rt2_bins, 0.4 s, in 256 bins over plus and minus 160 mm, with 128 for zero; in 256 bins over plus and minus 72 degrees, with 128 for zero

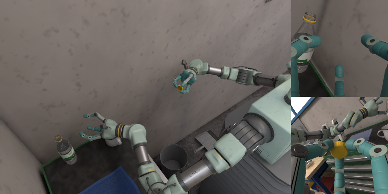R 464 150 213, -42 89 17, 39 35 -85, 25, tips 0 -20 146, 17 10 146, -19 11 146. L 529 655 202, 71 70 -4, 43 -39 82, 72, tips 0 49 147, 37 -22 147, -35 -20 147. Camera -119 718 1041, 57 -34 -75, -56 -83 -4

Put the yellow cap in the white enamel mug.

0 128 128 128 128 128 128 237 128 128 128 128 128 128 128 128 128 135 75 130 143 129 103 162 128 124 128 124 131 127 132 130 127
